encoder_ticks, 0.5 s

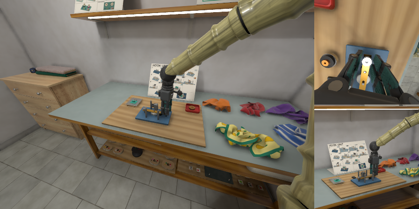R joints 152 16 24 111 -31 -53 156, 671 -135 78, -1 0 -100, -85 52 0, 32. Torso joints 396. Base. Head -7 32. Camera 139 -11 465, 84 -10 -54, -12 -99 0
3783,2229,2317,3306,1699,1444,3827,32,396,0,0,2048,1968,2417

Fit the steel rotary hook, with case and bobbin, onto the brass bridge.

3764,2291,2397,3231,1642,1324,3578,58,395,0,0,2048,1968,2417
